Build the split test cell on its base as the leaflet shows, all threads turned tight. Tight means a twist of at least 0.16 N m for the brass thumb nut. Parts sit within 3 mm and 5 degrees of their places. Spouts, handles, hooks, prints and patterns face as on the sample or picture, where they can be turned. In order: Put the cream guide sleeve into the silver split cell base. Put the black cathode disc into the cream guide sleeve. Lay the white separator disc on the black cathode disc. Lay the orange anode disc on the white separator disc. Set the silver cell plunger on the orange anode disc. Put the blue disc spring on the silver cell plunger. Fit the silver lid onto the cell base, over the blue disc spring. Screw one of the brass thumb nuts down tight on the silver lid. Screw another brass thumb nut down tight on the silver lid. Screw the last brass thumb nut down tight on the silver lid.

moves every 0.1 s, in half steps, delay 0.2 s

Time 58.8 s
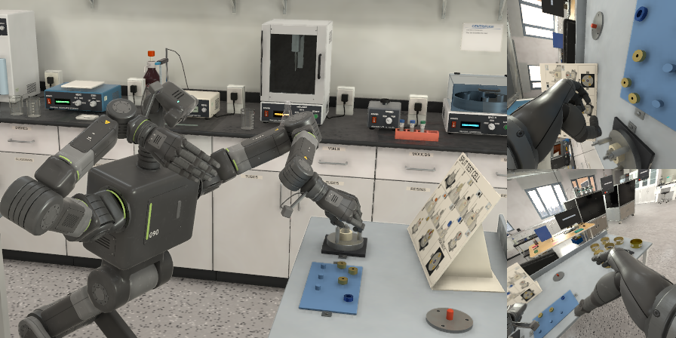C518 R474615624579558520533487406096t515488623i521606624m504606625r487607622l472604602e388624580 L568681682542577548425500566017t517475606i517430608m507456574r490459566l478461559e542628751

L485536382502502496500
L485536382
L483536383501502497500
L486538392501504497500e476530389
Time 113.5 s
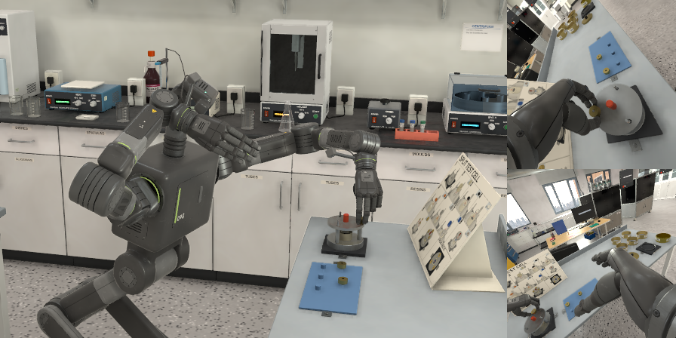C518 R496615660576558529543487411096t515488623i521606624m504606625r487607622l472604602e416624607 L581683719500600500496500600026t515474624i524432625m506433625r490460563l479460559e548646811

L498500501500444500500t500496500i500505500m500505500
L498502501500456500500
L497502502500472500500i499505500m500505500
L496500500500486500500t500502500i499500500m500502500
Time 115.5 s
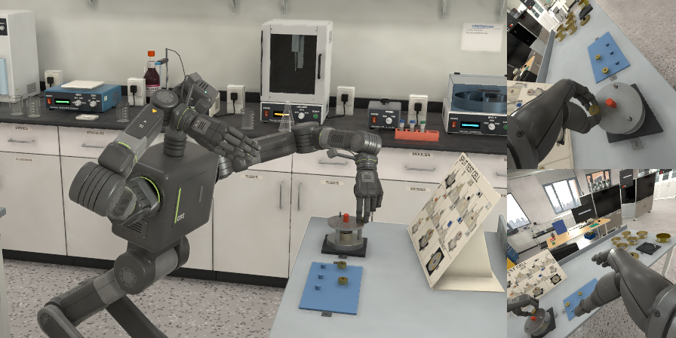C518 R496615660576558529543487411096t515488623i521606624m504606625r487607622l472604602e416624607 L582683719500600500507500600015t519469624i523437625m505440624r490459557l478458551e549647809

hold
Lt497486496i499508498m500505498
L496494500t500499500i500500501m500501500r500501500
Lt500501500i500499500m500499500
L496494500t500501500i500498500m500498500
Lt499501499i500498499m500498499
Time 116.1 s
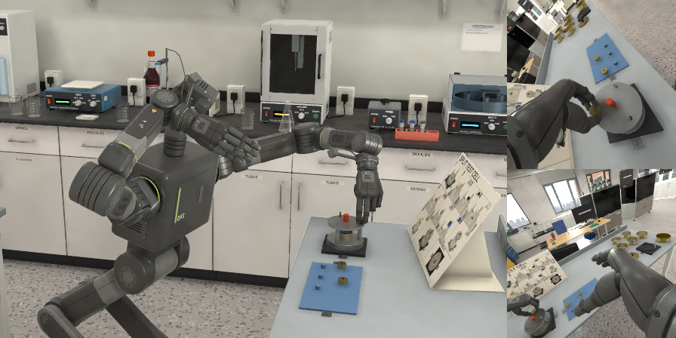C518 R496615660576558529543487411096t515488623i521606624m504606625r487607622l472604602e416624607 L582683719500600500508500600018t519470624i524436626m505439625r490458556l478458551e549647809

Lt500502499i500497499m500498499
Li500499500m500498500
Lt500501500
hold
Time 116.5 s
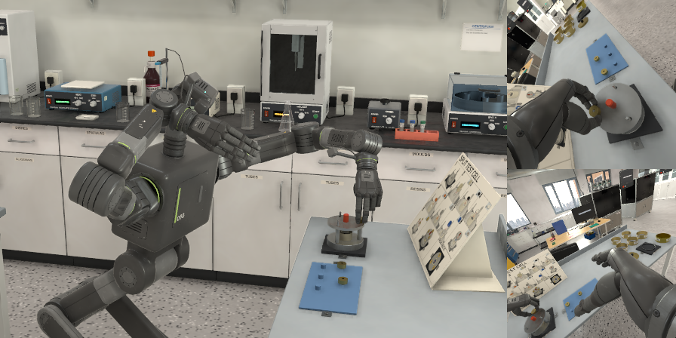C518 R496615660576558529543487411096t515488623i521606624m504606625r487607622l472604602e416624607 L581683719500600500508500600023t519473624i524433625m505436624r490458556l478458551e549647809

L498498501500496500500t498500501m500499501r500502503l500502503
L498498501499486498500t497500501m501498501r500501506l501503505
L498498501499472498500r500501505l500501503
L498496501500456500500i500499500l501502503
L498496501500444500500t499500500r500500502l501502503
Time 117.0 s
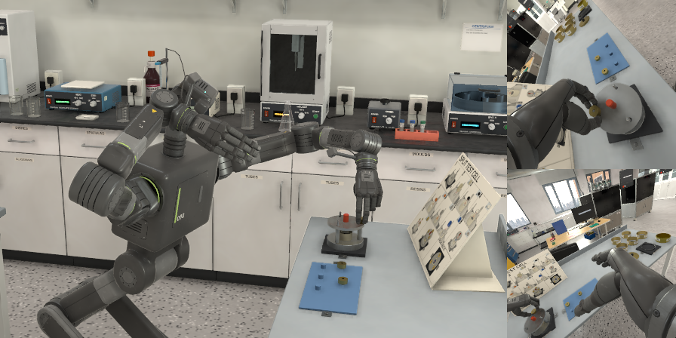C518 R496615660576558529543487411096t515488623i521606624m504606625r487607622l472604602e416624607 L581683719500600500502500600025t517473624i524433625m506434625r491460560l479460555e548646811

L497496499500440500500
L497500499500444500500t499494500i500505500m500505500r499500504l500499503e490480515
L498500501500454500500
L498502504499470498500t500499500i500506500m500506500
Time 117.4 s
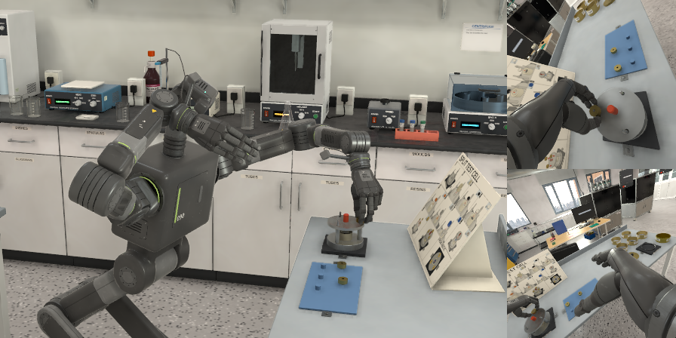C518 R496615660576558529543487411096t515488623i521606624m504606625r487607622l472604602e416624607 L581683719500600500467500594025t515473625i524433626m506433625r491460563l479462558e546644814

Lt500497499i500502499m500501499
L498500501500496500500t502483495i499507498m499507497r500500499l500500499
Lt504470488i498514495m499513493r500500497l500500497
L498498501t505462482i497519493m499518491
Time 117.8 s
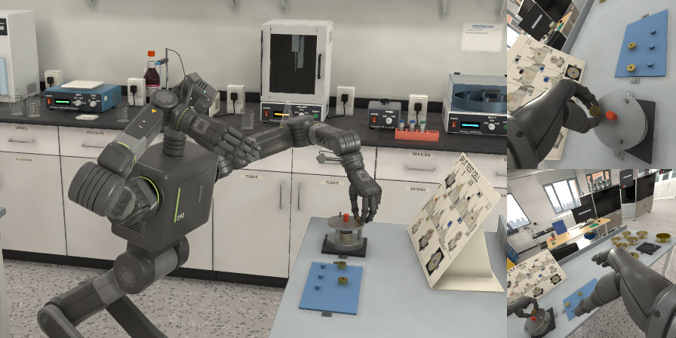C518 R496615660576558529543487411096t515488623i521606624m504606625r487607622l472604602e416624606 L581683719501600500451501587019t515471625i524437626m506437626r490460566l479461560e545642815

L498498501500504500500r500500497l501499497
L498498501500516500500t504464483r500500497
L498498501500528500500l501499498
L498498501500538500500i496519492r500500497l500500498
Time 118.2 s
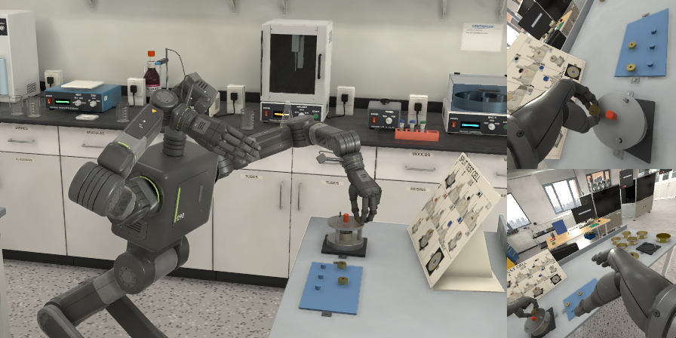C518 R496615660576558529543487411096t515488623i521606624m504606625r487607622l472604602e416624607 L581683719500600500452500588015t515468624i525437625m506438625r490460562l479460556e546643815

L497498499500540500500
L497498499500540500500m500516493r500499497l500500498
L497498499500540500500
L495498499500542500500t499464483i497521492m500514493r500499498l500499498
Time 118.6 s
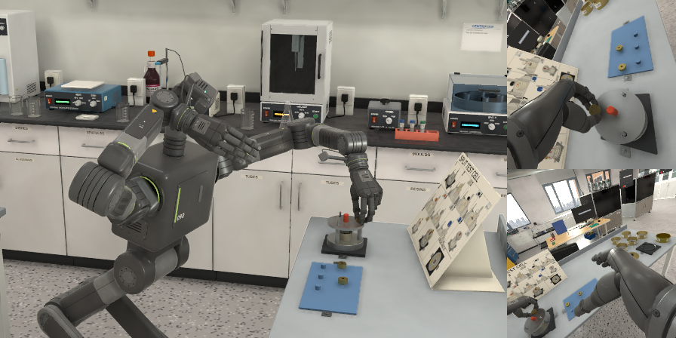C518 R496615660576558529543487411096t515488623i521606624m504606625r487607622l472604602e416624607 L582683719500600500474500597015t519468624i524436625m506440624r490460559l479460554e547645813

L492498498500542500500e510502481
L490498499500542500500
L491498501500538500500t499465483m499512494r500499499l500499499
L491498501500526500500
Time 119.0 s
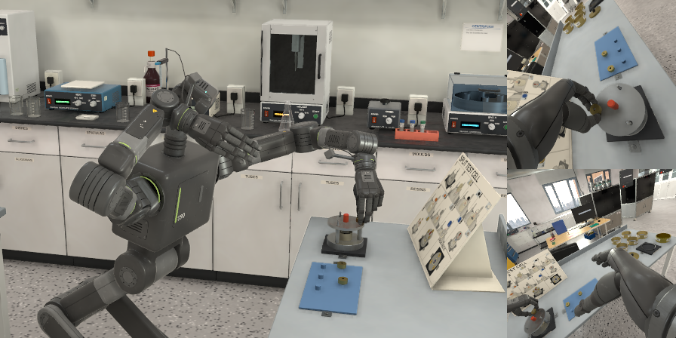C518 R496615660576558529543487411096t515488623i521606624m504606625r487607622l472604602e416624607 L582683719500600499500501600015t518468624i524435626m507441624r490459557l478459552e548646810

hold
Lt498465483r500498499
L491498501503502501500
hold
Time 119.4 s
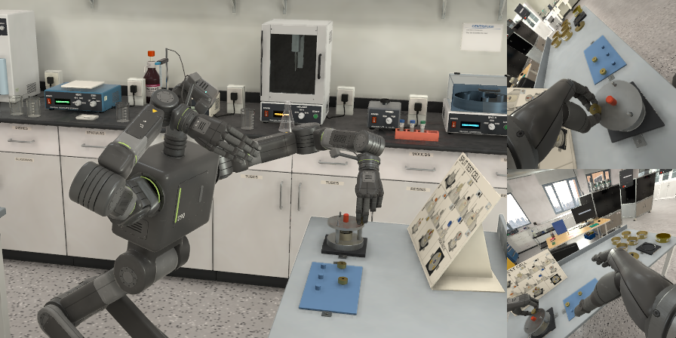C518 R496615660576558529543487411096t515488623i521606624m504606625r487607622l472604602e415624607 L582683719501600499514501599014t518468624i524435626m506441624r490458556l478458551e549647809

hold
Lt497466483
L491496501t497482494i498512497m500506498
Lt501500500i500501500m500501500
L491494501t500501500i500499500m500499500
Lt500501500i500499500m500498500
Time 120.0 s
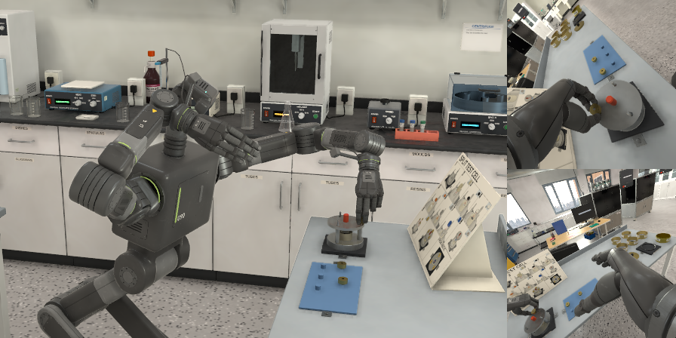C518 R496615660576558529543487411096t515488623i521606624m504606625r487607622l472604602e415624607 L582683719500600500514500599016t518469624i524434626m506441625r490456555l478458551e549647808

Lt499501499i500498499m500498499
Lt500502500i500497500m500499499
L498496501t500503500m501498499
Li500499500
